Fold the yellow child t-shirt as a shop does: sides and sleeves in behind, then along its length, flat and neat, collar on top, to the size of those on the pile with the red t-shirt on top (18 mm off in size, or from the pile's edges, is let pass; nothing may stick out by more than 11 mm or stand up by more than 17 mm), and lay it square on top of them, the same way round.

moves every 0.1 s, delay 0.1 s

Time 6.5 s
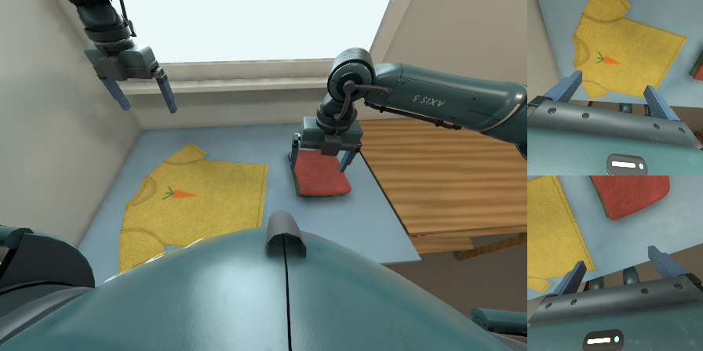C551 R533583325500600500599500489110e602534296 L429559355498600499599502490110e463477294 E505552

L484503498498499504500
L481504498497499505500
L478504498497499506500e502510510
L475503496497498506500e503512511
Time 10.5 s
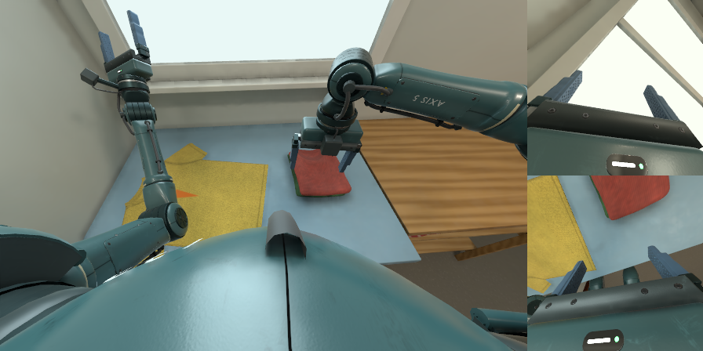C551 R534583325500600500599500489110e602534296 L410527397485429568591463481110e442594295 E505552

L536505516475474535500e482501496
L535512516475475535500e484498499
L532517516474476536500e486496503
L530522515474478536500e488494506
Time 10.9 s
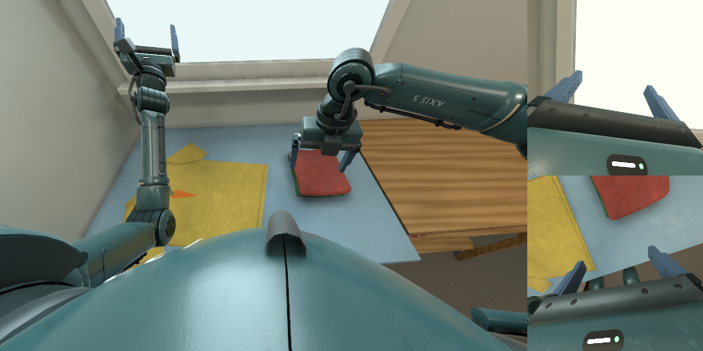C551 R533583325500600500599500489110e602534296 L426529404487453587594522526110e435595293 E505552

L528526513473480535500e489492508
L524529511472482535500e491491509
L521532508471484536500e493490510
L517534505470486536500e493489510
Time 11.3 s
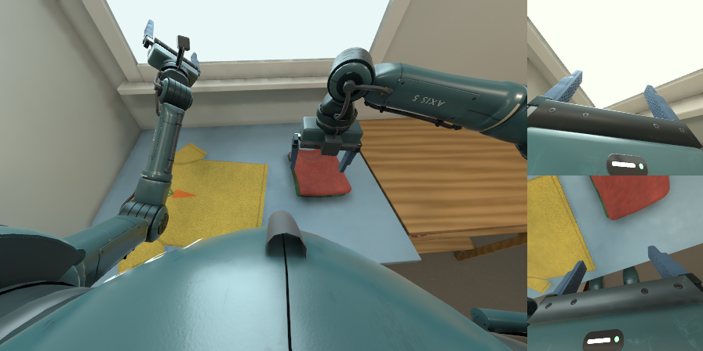C551 R533583325500600500599500489110e602534296 L438540409479480596560575529110e431592296 E505552

L512536501470488535500
L506539498468490534500
L499543495466492533500
L490548492463493531500e487488508
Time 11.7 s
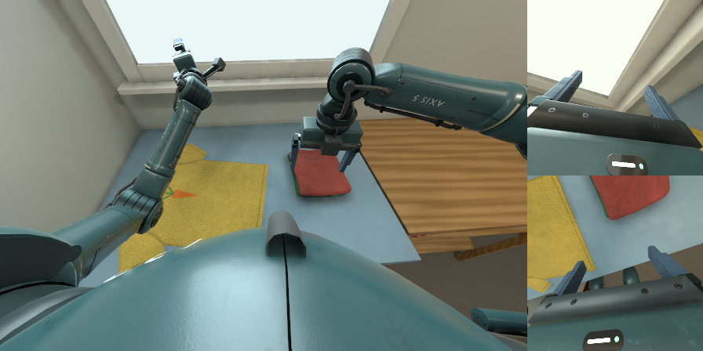C551 R533583325500600500599500489110e602534296 L442555409467508594511599496110e428588300 E505552

L479554489460495527500e482486507
L467560485458497521500e478486505
L461559483459498512500e478487502
L460553481463499504500e478488501
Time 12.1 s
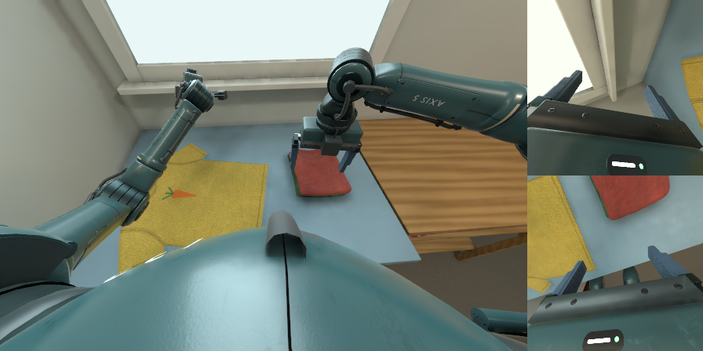C551 R533583325500600500599500489110e602534296 L432578404453542577478579443110e421583303 E505552

L463545480469499498500e479489499
L467538479474499495500e480490498
L470532479477499492500e481490498
L474527479479499490500e482491497
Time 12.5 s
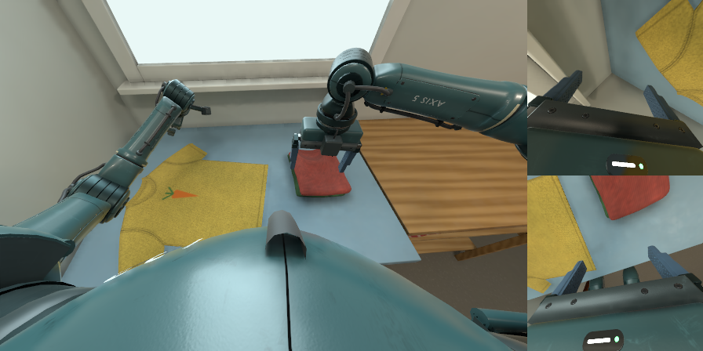C551 R533583325500600500599500489110e602534296 L417596396453571552480548415110e412578302 E505552

L477523478481499490500e483492496
L480518479484500490500e485492496
L483515479485500489500e486492496
L485512480487500489500e487492496
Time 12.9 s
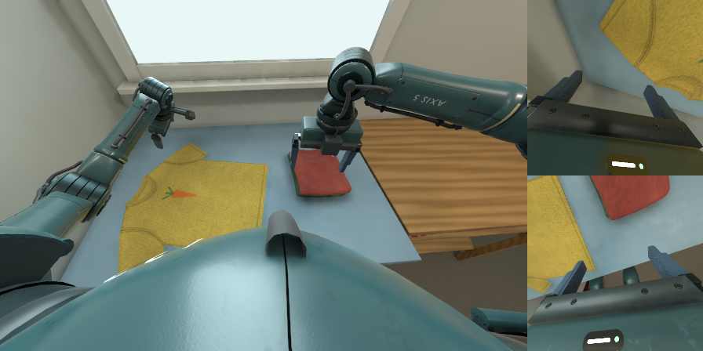C551 R533583325500600500599500489110e602534296 L408605387464588531485527405110e405575301 E505552

L487509481488500489500e487493496
L489507483490500490500e488493496
L491504484491500490500e490493497
L492502485492500490500e490493496
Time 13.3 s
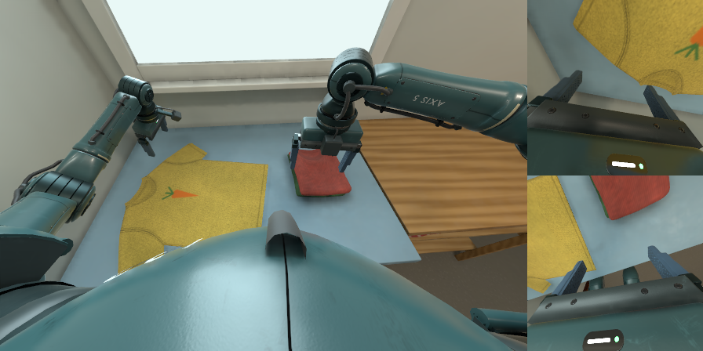C551 R533583325500600500599500489110e602534296 L403609379478596515488513402110e400572299 E505552

L494501487493500491500e491494497
L494501488494500492500e492495497
L496500489495501493500e494496497
L496499491496501494500e495496497
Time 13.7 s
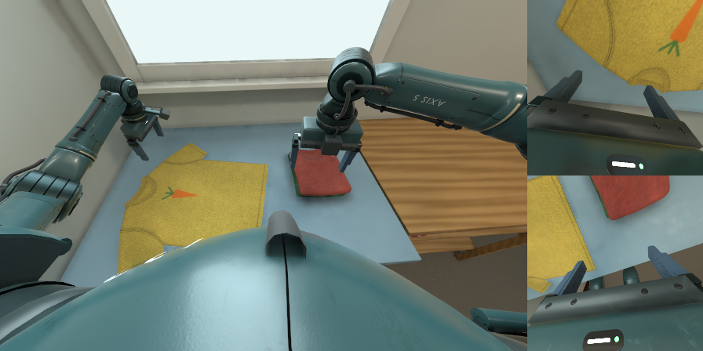C551 R533583325500600500599500489110e602534296 L400609374491599506489505401110e396569298 E505552

L497499492496500495500e496497498
L498499494497500495500e496497498
L498499495498500496500
L498499497499500497500
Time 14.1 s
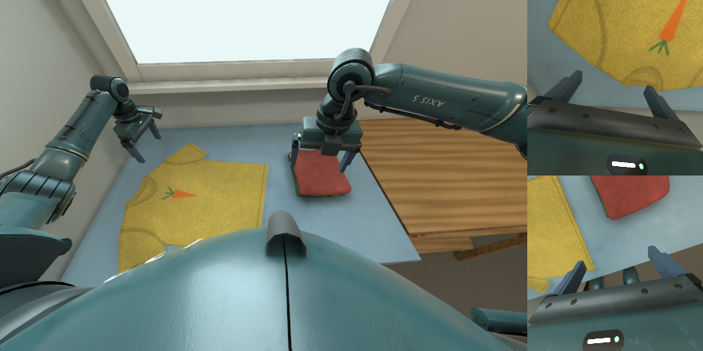C551 R533583325500600500599500489110e602534296 L399609371498600501488501401110e394568297 E505552

L499500498
hold
hold
R498503502500503500500 L500501500
R496506504500506500495 L499503500500500500495
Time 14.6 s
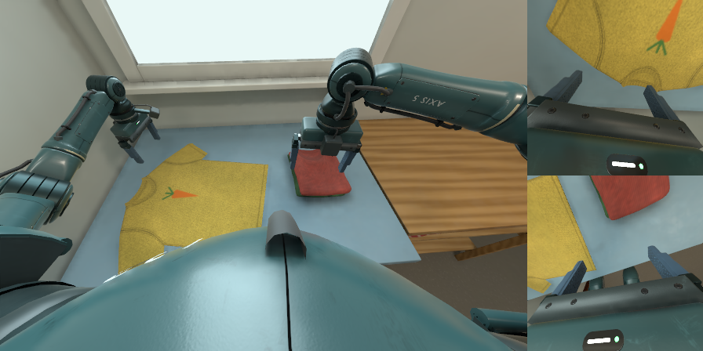C551 R533583325500600500599500489110e602534296 L398609370500600500489500401110e393568296 E505552

R494509506500508500500 L499505500
R492510507500509500492 L498505500500500500495
R491512507500510500500 L498505500
R490513508500512500496 L497506501500501500495
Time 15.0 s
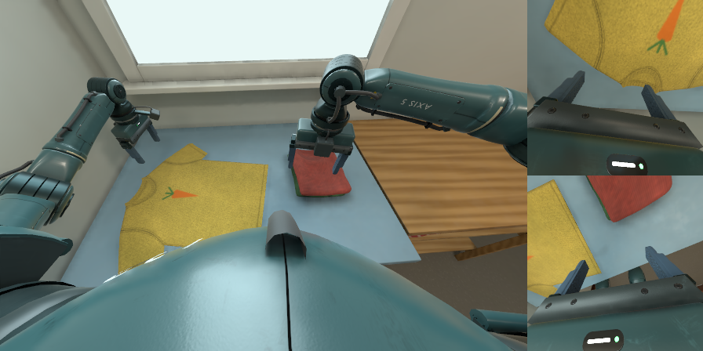C551 R531586328500600500598499479102e599535298 L398610370500600500489500401102e393568296 E505552

R490514510500514500500 L497507501
R489515511500515500495 L497507501500500500495
R488517511500516500500 L497508500
R486518512500516501494 L497509500500500500495
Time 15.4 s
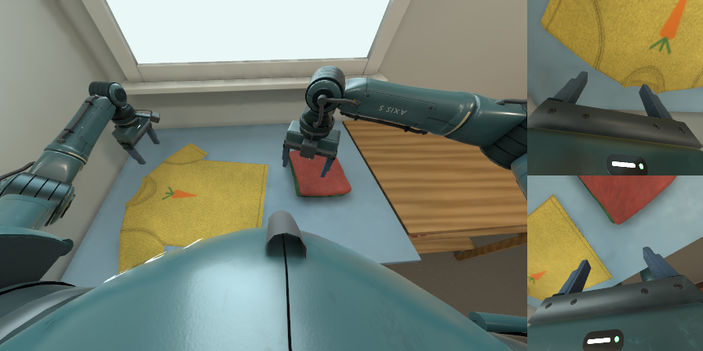C551 R527592332501600499592499461093e595538301 L397613371500600500488500401092e394568296 E505552

R486519513500517501500 L497509500
R486520513501518500494 L496509500500500500494
R485520513501519500500 L496510500
R484520514500520500495 L496510500500500500494
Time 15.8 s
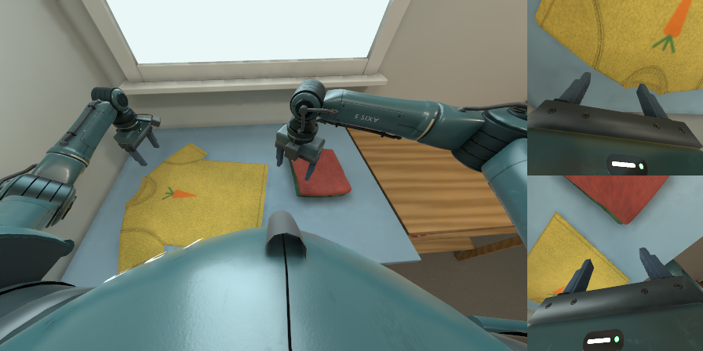C551 R522600337500600499580499440081e588543304 L395617371500600500488500401081e394569296 E505552

R484520514500520500500 L496510501
R485521514500520500494 L496510501500500500495
R485521514500519500500 L496510501
R485521514500520500494 L496510500500500500494
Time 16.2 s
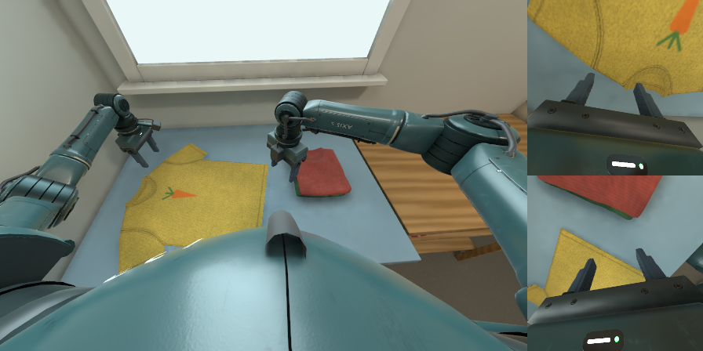C551 R515609343500600499559499420070e580547306 L394621371500600500488500401070e395570296 E505552

R485521514501519500500 L496509500
R485520514501519501495 L496509500500500500495
R486519513500518501500 L497509501
R486518512500517500496 L497509501500500500496
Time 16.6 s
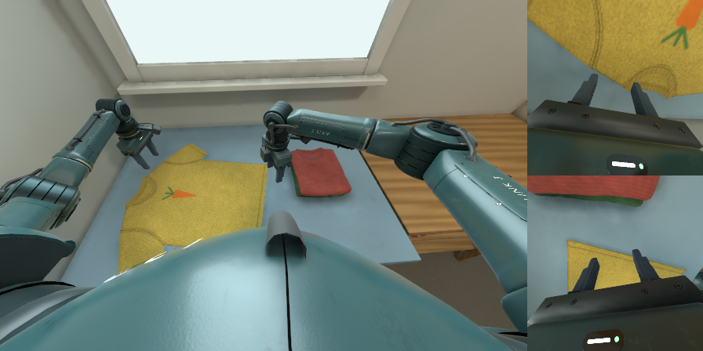C551 R509617349500600500535500406059e571552308 L392625371500600500488500401059e395571296 E505552

R487517511500516500500 L497508501
R488516511500515500496 L497507500500500500496
R489515510501514500500 L497506500
R490514509501513500497 L497506500500500500497
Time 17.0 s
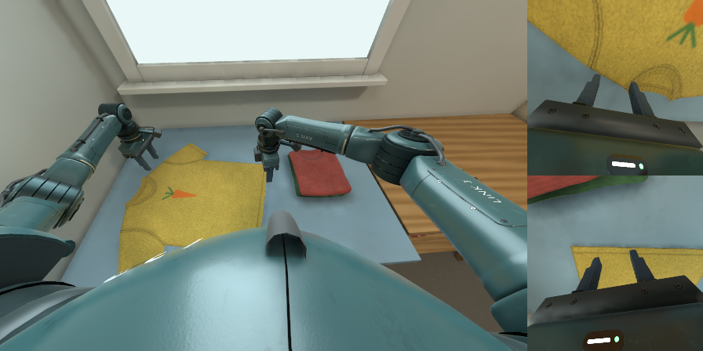C551 R504625354500600499512499401051e561556308 L391628371500600500488500401051e396571296 E505552

R491512508500511500500 L498506500
R492511508500510500500 L498505500
R493509506500509500500 L498505500
R495507505500507500500
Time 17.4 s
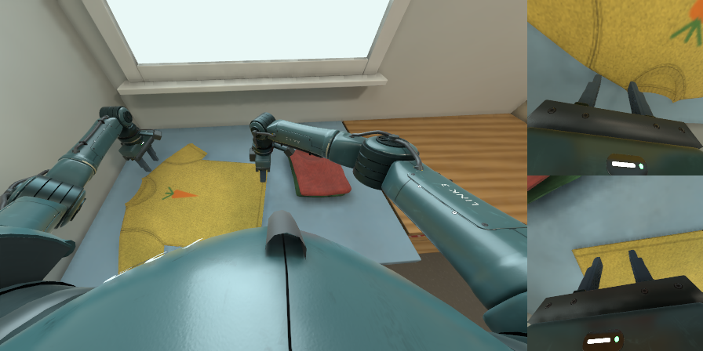C551 R501629357500600499497499400048e553558308 L390631371500600500488500401048e396571296 E505552

L500502500
R499501501
hold
hold
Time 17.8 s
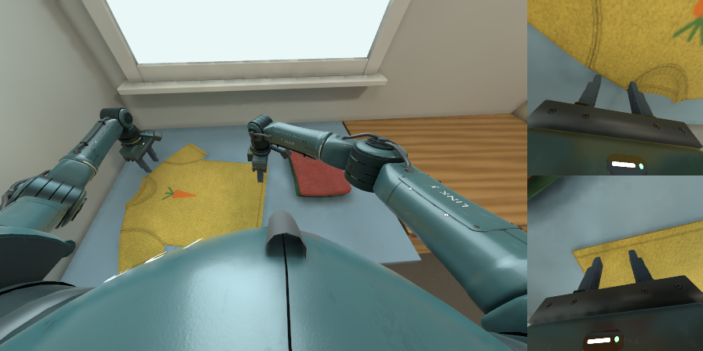C551 R499632359500600500488500401048e550559307 L390632371500600500488500401048e397572297 E505552

R500502500 L500502500
R500504501 L501504500
R501506501 L502507500
R501507501501501500500 L502508500
R502509501 L502509499500500501500
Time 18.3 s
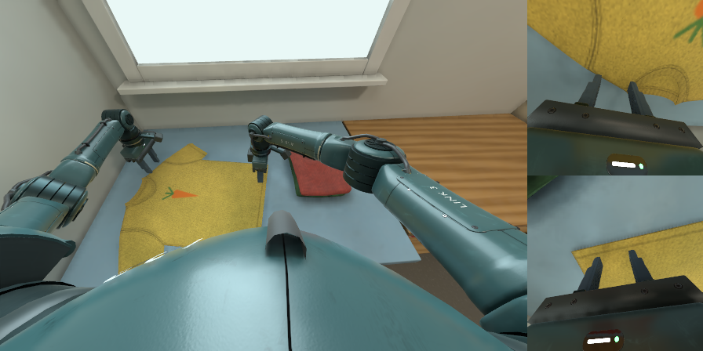C551 R499633359500600500489500401048e549560307 L390633371500600500488500401048e397572297 E505552

R502509501 L502508499
R501507501 L502507499
R500504501 L502506500
L501504500
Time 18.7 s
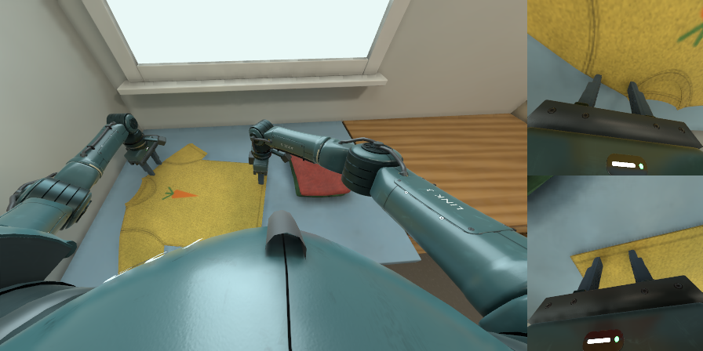C551 R500636359500600500488501401048e549561306 L391637371500600500488500401048e398573297 E505552

R501501500
hold
hold
hold
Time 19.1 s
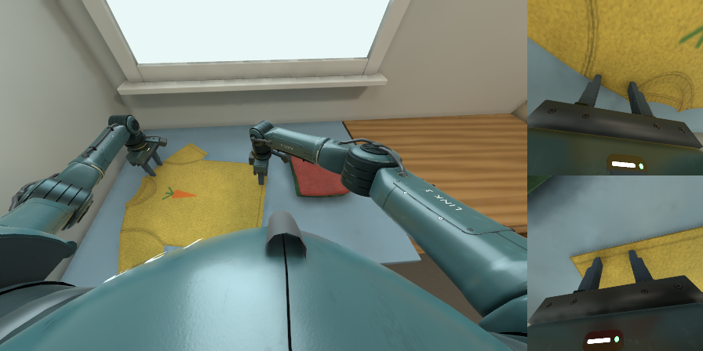C551 R500637359500600501488501401048e549561306 L391638371499600500488500401048e398574297 E505552

R500502500 L500501500
R500503500 L500503500
R499504500 L500504500
R499503500 L500504500
R500503500 L500503500
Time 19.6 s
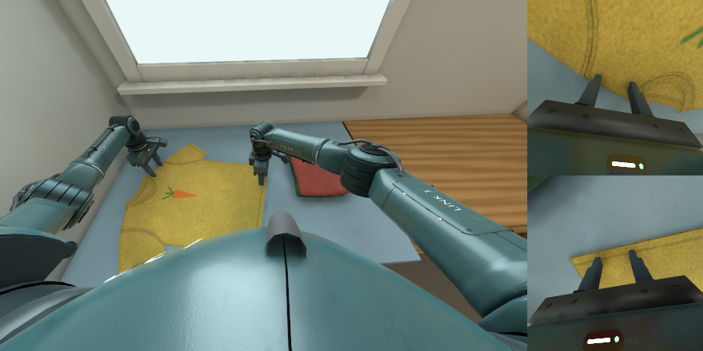C551 R500638359500600501488501401048e548562306 L391639371499600500488500401048e399574297 E505552

R500504500500500501497 L500503500500500500497
R500504500 L500504500
R500504500
hold
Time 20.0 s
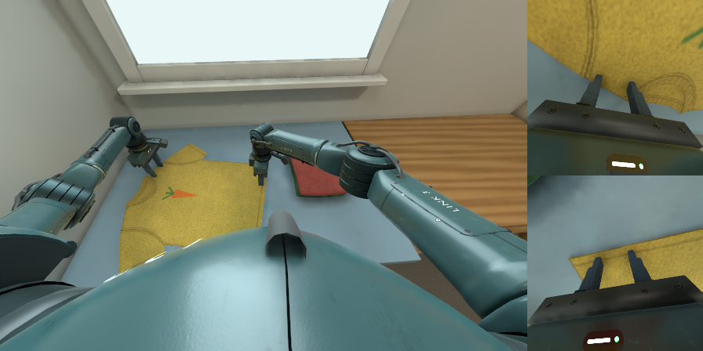C551 R500639360499600501488501401045e548562306 L391639371500600500488500401045e399574297 E505552

hold
L500504500
hold
R500503500
R500503500500500500496 L500504500500500500495
hold
L500504500500500500490
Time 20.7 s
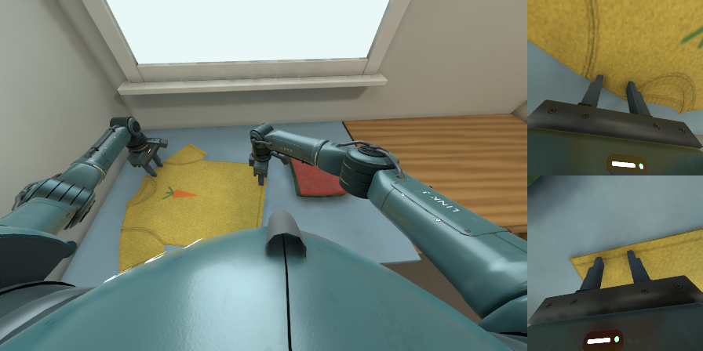C551 R500639360499600501488501401043e548562306 L391639371499600500488500401042e399574297 E505552

hold
L500504500500500500509
hold
hold
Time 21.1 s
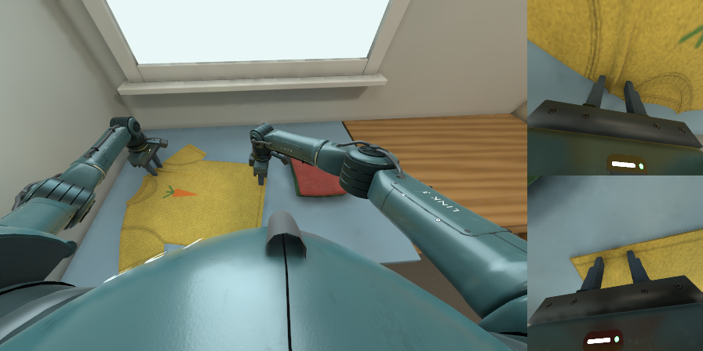C551 R500639360499600501488501401041e548562306 L391639371499600500488500401038e399574297 E505552

R501504500
R501504500500500500495 L500504499500500500495
L500505499
R501503500500500499490
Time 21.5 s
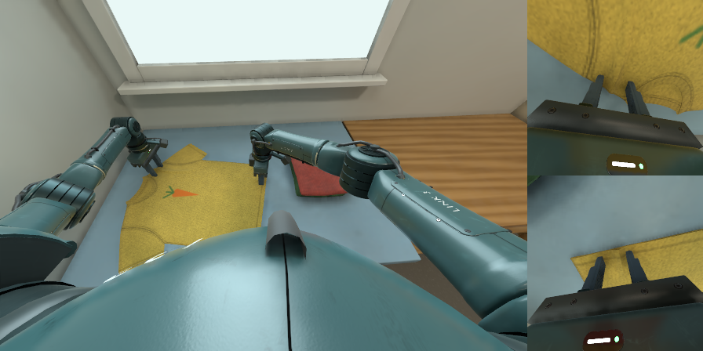C551 R500639360499600501488501401037e548562306 L391639371499600500488500401037e399574297 E505552

L500504500
R500504501500500500509
hold
hold
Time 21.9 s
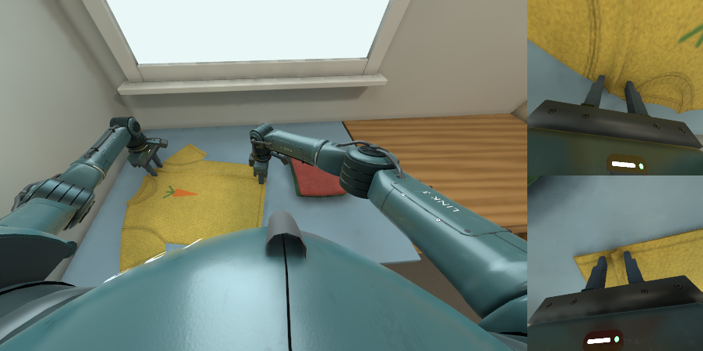C551 R500639360499600501488501401035e548562306 L391639371499600500488500401037e399574297 E505552

hold
R500503500499500500495 L500505500500500500496
L500504500
hold
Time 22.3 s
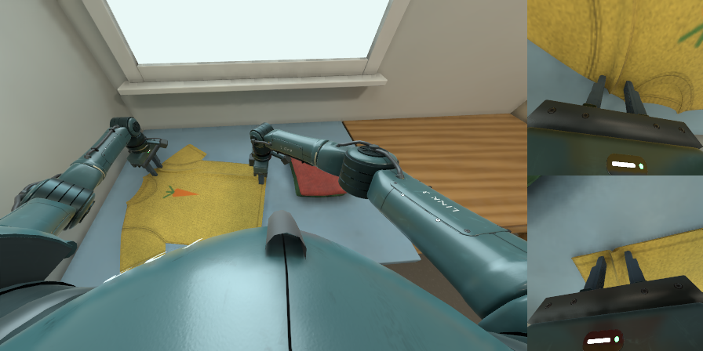C551 R500639360499600501488500401033e548562306 L391639371499600500488500401034e399574297 E505552

R500504500
R501504500500500500496 L500504500500500500495
hold
R501503500500500500495 L500505500500500500496
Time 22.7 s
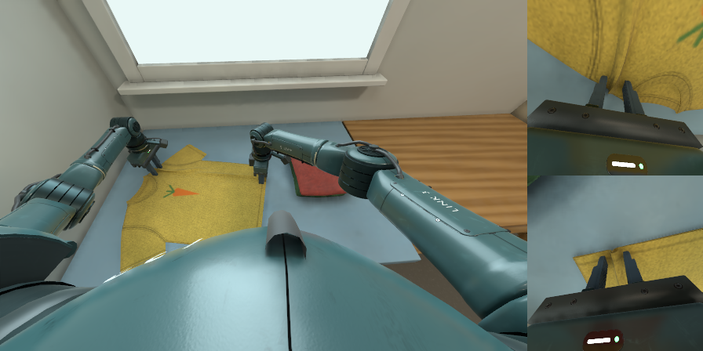C551 R500639360499600501488501401029e547562306 L391639371499600500488500401029e399574297 E505552

hold
R500504500500500499496 L500504500500500500495
hold
R500504500500500500495 L500504500500500500496
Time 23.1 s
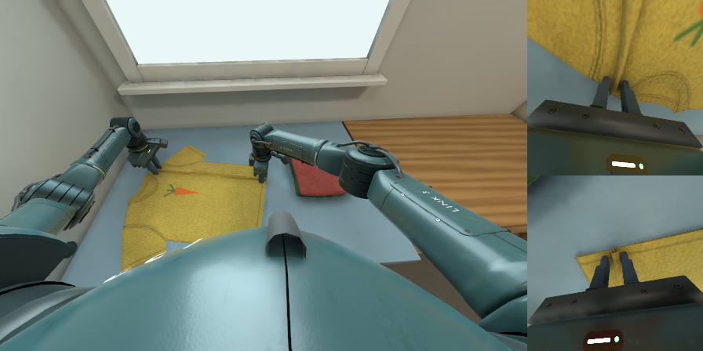C551 R500639360500600501488501401021e548562306 L391639371499600500488500401021e399574297 E505552

hold
R501503500499501500496 L500504500500500500495
hold
R501504500500500500493 L500505500500500500494
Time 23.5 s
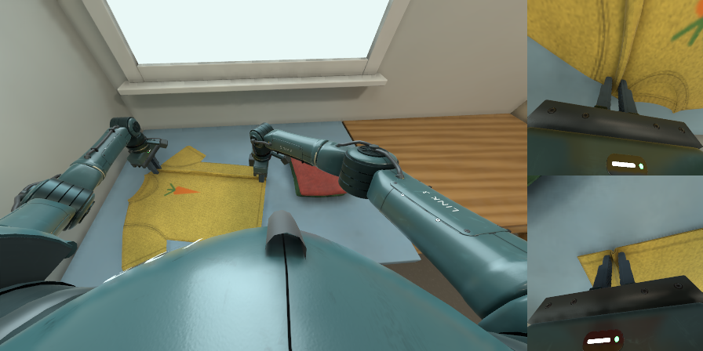C551 R499639360499600501488501401014e548562306 L391639371499600500488500401013e399574297 E505552

R501504500500500500493 L500504500499500500494
hold
hold
hold
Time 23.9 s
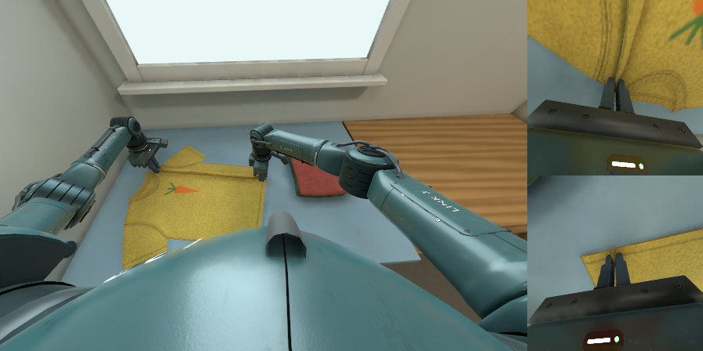C551 R500639360499600501488501401005e548562306 L391639371499600500488500401006e399574298 E505552

hold
L500505500
hold
L500504500
hold
hold
hold
R501503500
hold
R501504500
hold
hold
hold
hold
L500505500
hold
L500504500
hold
hold
hold
hold
hold
hold
hold
hold
hold
R501503500
hold
R501504500
hold
hold
hold
L500505500
hold
L500504500
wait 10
L500505500
hold
L500504500
hold
hold
hold
R501499500 L500500500500499500500
R501495500 L500496500
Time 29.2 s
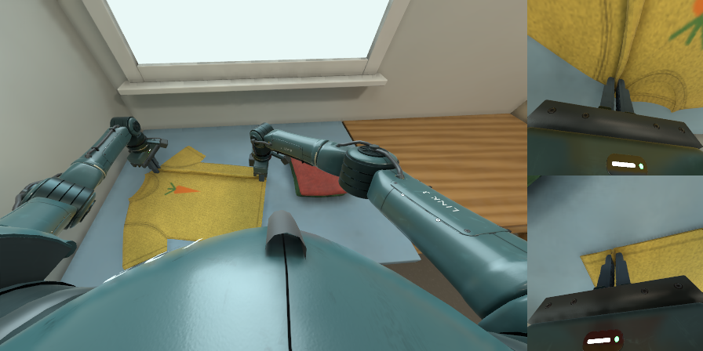C551 R500639360499600501488501401005e548562306 L391639371499600500488500401006e399574298 E505552

R501490501500499499500 L500491500
R501485501 L500485500501499499500
R502482501 L501482501
R502480502501499500500 L501481501502499500500
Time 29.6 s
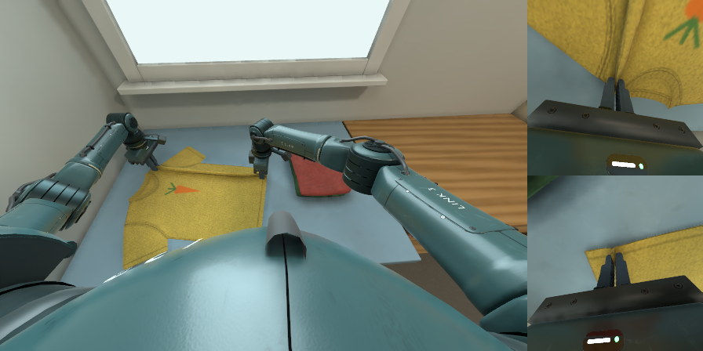C551 R500634360500600501489501401005e549560307 L391635371500600500489500401005e398573296 E505552

R502478503503499500500 L502479503504499500500
R502477505505499499500 L501478503506499499500
R503477507507499499500 L502476505507499499500
R504477508507499499500 L503476506506499499500
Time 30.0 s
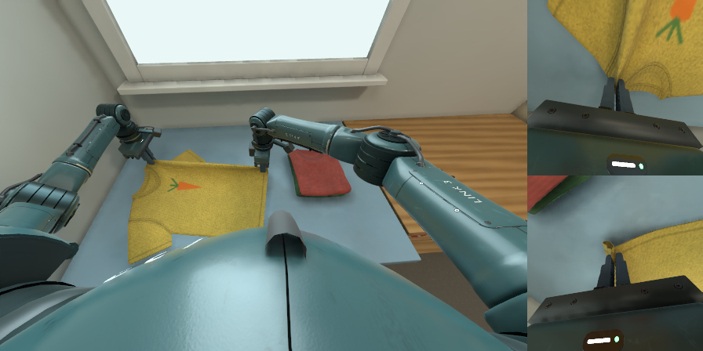C551 R501626361501600505490505401005e554556308 L392627372501600505490505401005e394572294 E505552

R505477509506499500500 L504477507506499500500
R504477510506499500500 L504477507506499500500
R505479510506499500500 L504479506506499499500
R504480510506499499500 L504480507506500499500
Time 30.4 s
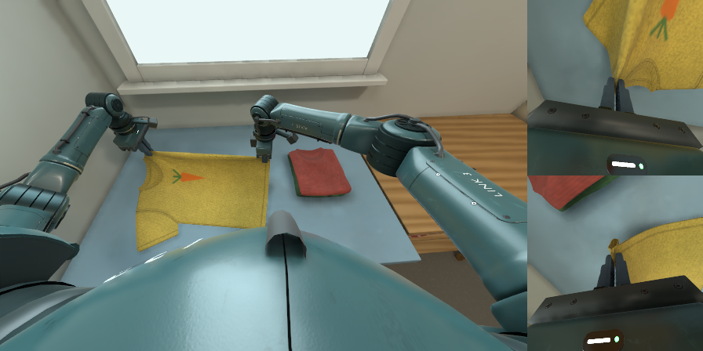C551 R503615365501599515492515402005e559551310 L393616375501599515492515402005e391571292 E505552

R505483510505500499500 L504483507505500500500
R504485509504500500500 L504484506504499500500
R503488508503500500500 L503487505504499500500
R502490506503499500500 L502490504503500499500
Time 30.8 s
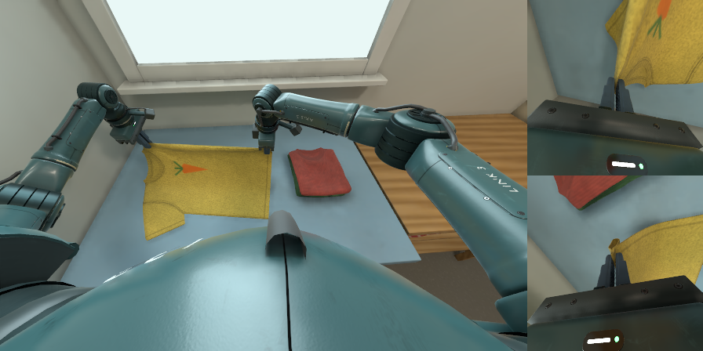C551 R505609369502598522492522403005e561547310 L395609377502597522493522403005e390570291 E505552

R501495504 L501495502
hold
hold
hold
